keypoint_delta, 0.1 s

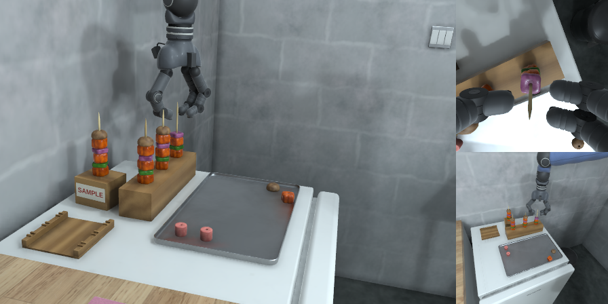R -104 256 1045, 0 100 0, 68 0 73, 33, tips 0 -29 159, 15 26 160, -15 26 160. Base. Camera 419, 2 31 95, 100 -6 0

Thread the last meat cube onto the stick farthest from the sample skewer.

R500469499498501497504500504t500500499i500502500m500501500 B500500500
